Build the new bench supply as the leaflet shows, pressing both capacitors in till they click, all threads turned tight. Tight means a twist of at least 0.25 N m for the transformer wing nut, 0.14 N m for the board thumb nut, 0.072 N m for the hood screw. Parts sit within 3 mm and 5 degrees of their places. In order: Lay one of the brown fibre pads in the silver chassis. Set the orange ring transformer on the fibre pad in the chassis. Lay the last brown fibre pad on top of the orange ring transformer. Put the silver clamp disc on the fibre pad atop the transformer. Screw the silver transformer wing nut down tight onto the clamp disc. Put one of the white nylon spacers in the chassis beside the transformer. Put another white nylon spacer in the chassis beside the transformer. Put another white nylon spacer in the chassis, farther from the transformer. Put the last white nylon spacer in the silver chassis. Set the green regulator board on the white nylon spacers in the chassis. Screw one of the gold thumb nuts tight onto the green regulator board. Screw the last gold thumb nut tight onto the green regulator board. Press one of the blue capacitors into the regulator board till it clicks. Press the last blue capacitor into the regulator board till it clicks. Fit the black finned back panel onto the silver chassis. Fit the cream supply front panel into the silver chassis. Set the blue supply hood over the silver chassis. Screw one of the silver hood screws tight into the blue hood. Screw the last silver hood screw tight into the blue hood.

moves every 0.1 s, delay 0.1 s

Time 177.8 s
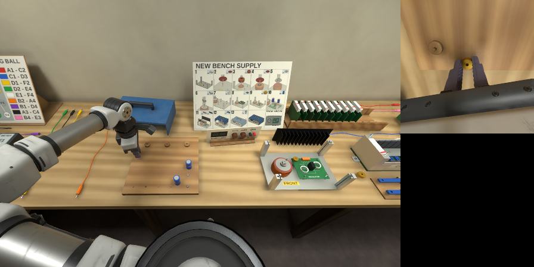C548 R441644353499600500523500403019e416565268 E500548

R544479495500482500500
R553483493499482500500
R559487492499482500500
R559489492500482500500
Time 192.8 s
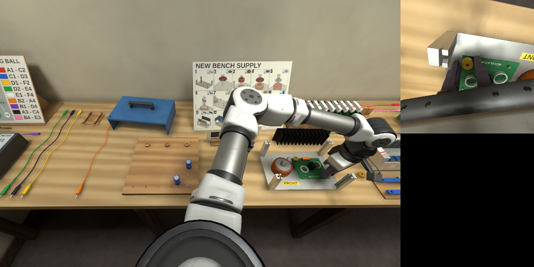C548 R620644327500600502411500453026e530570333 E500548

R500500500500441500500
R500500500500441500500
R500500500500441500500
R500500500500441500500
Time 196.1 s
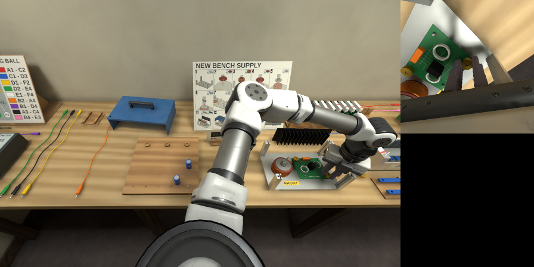C548 R620644327499600501577501437018e531566332 E500548

R501500501500559500500
R501500501500558500500
R501500501500558499500
R501500501500559499500
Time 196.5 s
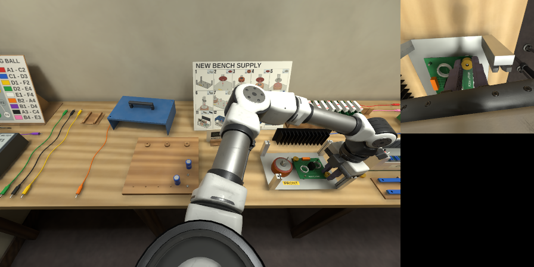C548 R620644327499600501507502400018e531568333 E500548

R501500500500559500500
R501500500500559500500
R501500500500559500500
R501500500500559500500
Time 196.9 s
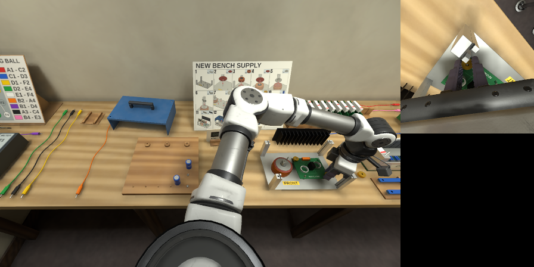C548 R620644327500600501425501434018e530570333 E500548

R501500500500559500500
R501500500500559500500
R501500500500559500500
R501500500500559500500
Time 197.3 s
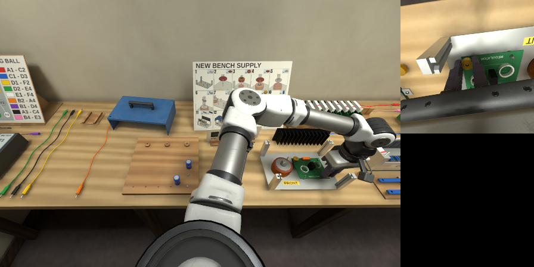C548 R620644327500600501400500510018e530571333 E500548

R501500500500559500500
R501500500500559500500
R501500500500555500510
R500500500500536500508
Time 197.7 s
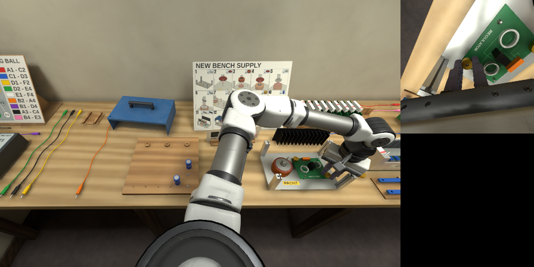C548 R620644327500600501438500578018e530572333 E500548

R500500500500516500500
hold
hold
hold
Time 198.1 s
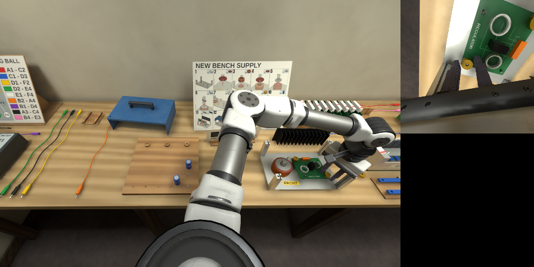C548 R620644327500600501450499586026e530573333 E500548

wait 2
R500500500500477500500
R500500500500454500500
R501500500500442500500
R500500500500441500500
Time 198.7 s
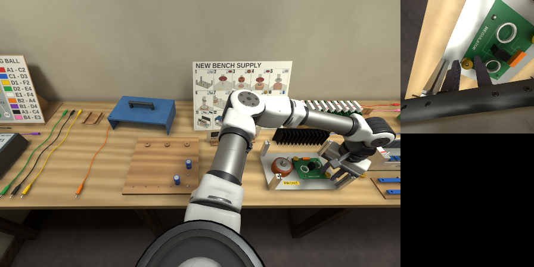C548 R620644327500600501426500568026e530572333 E500548

R500500500500441500500
R500500500500441500500
R500500500500441500500
R500500500500441500500
